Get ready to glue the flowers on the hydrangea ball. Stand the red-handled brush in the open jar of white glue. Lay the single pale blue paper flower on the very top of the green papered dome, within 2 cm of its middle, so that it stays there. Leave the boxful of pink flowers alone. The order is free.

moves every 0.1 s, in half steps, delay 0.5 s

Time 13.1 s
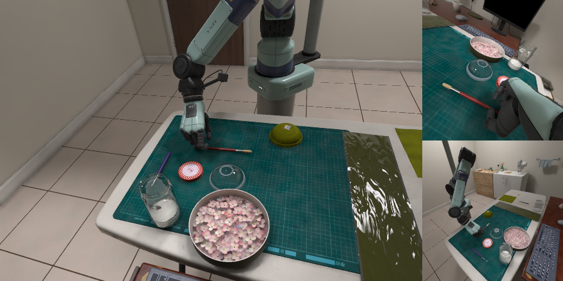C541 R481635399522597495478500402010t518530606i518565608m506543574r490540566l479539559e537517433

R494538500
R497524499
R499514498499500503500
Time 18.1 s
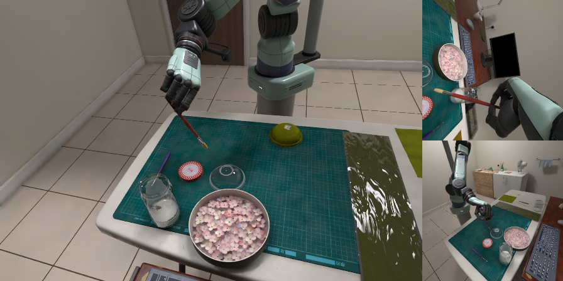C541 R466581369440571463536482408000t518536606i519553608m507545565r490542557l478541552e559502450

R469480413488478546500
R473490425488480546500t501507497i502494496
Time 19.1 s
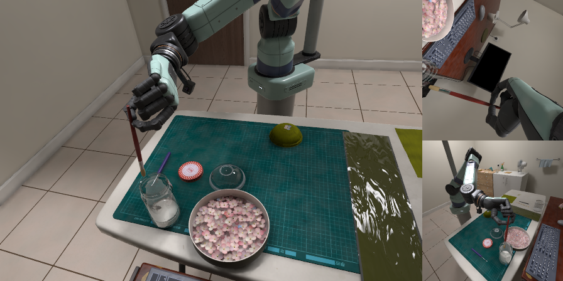C541 R454566339426523437565498424000t518536606i521553608m507545563r490543556l478541551e554519431

hold
R499494498507498489500
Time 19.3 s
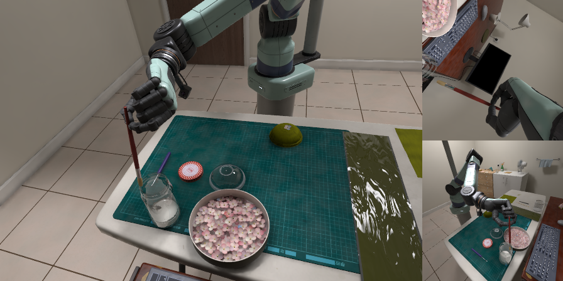C541 R454566338427520435566500425000t518536606i519553608m507545563r490543556l478542551e553521429

R501490497513498481500
R499488498514500474500
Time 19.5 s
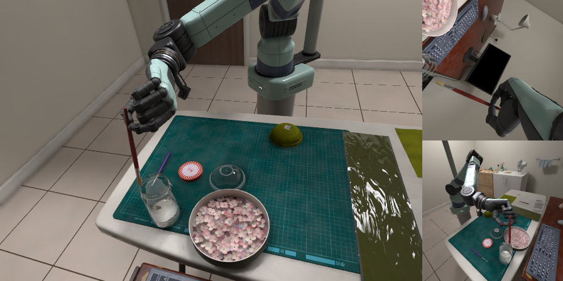C541 R453566338427519435566500425000t518536606i519553609m507544564r490543557l478542552e554521429

R500494500515500476500
R500496500511500482500
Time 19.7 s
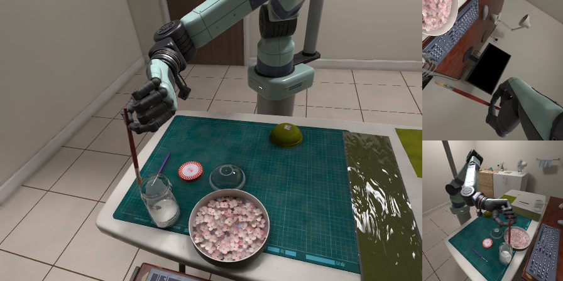C541 R453566338426519435566500425000t518536606i519553609m507545564r490543557l479542552e554521429

hold
hold
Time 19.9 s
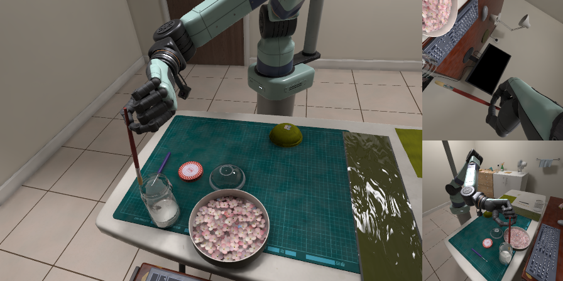C541 R454566338428523435567499426000t518536606i519553609m507545565r490543557l479542552e553520430

hold
hold
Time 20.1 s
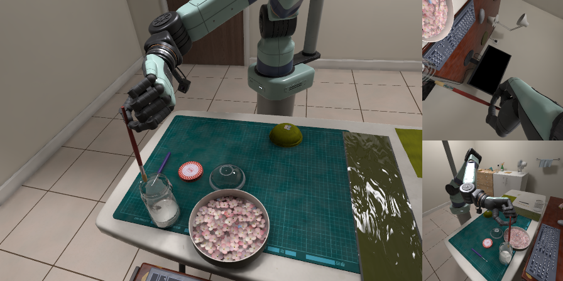C541 R454565337430531436567498425000t518536606i519553609m507545565r490543557l479542552e551518431

hold
R499512498
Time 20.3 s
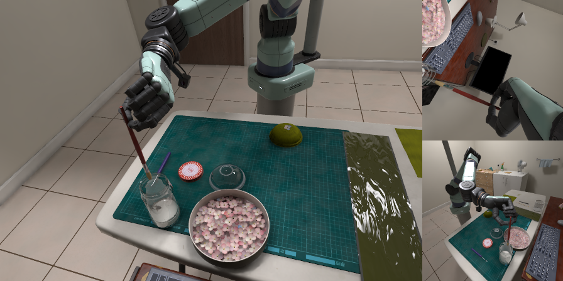C541 R454565338431535437567497425000t518536606i519553609m507545565r490543557l479542552e551517432

R499528498502500499500
R501554497503500497500
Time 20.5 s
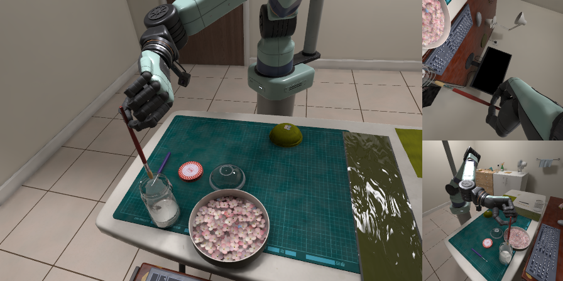C541 R454565338431536437567496425000t518536606i519553609m507545565r490543557l479542552e550517432

R502578499505500496500e495530474
R504596499504500494500e495538468
R504606499e494544464
R504608499503500495500e490546465
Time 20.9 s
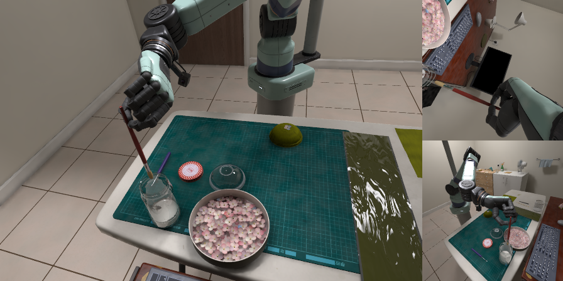C541 R454566337431536437567496426000t518536606i519553609m507545565r490543557l479542552e550518431

R502604499505500496500e491546467
R504592499
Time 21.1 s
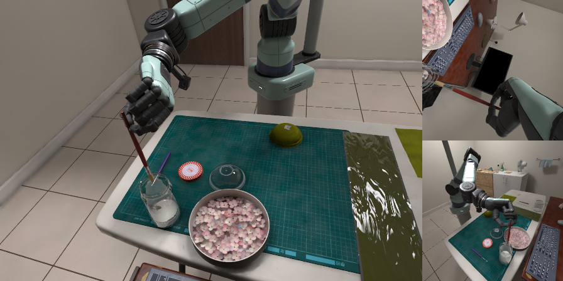C541 R454569337431537437567497425000t518536606i519553609m507545565r490543557l479542552e550518431

R503576501503500497500
R503556501
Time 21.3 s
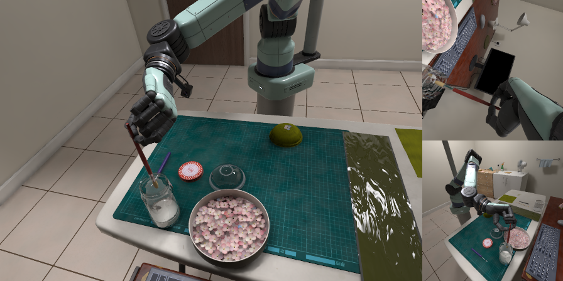C541 R454576337432539438567497425000t518536606i519553609m507545565r490543557l479542552e549521428

R503538501
R503520501
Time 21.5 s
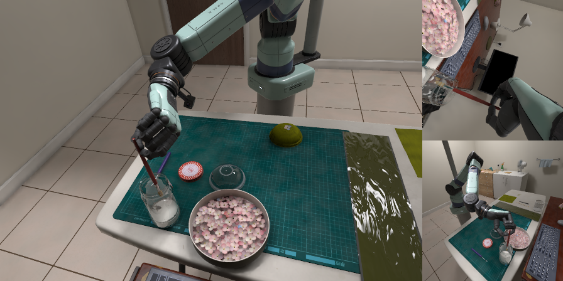C541 R454585337432540438566497425000t518536606i519553609m507545565r490543557l479542552e549525426

hold
hold
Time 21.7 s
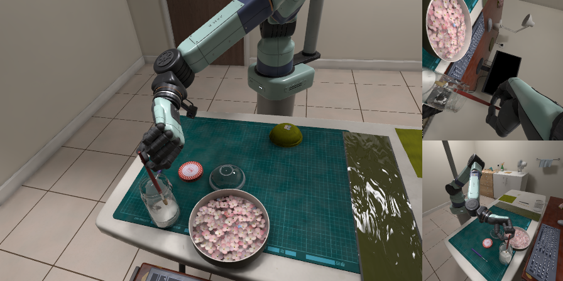C541 R455594337433542439566497425000t518536606i519553609m507545565r490543557l479542552e548530422

hold
hold
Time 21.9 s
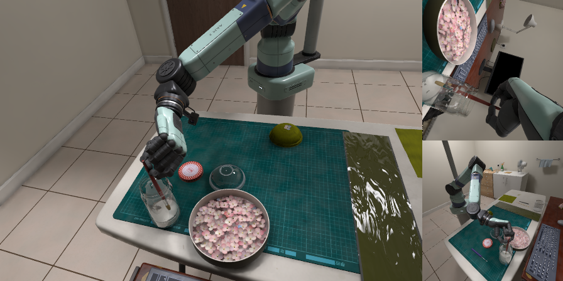C541 R455598337433542439566497425000t518536606i519553609m507545565r490543557l479542552e547531422

Rt500502499i500498498
Rt500500501i500499500
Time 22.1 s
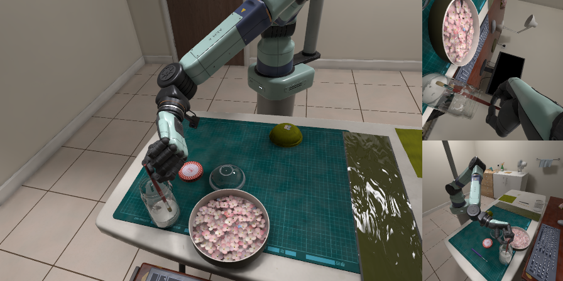C541 R455600337433542439566497425000t518536606i519553609m507545565r490543557l479542552e547531421

Rt500498500i500502500
Rt500495501i500504500
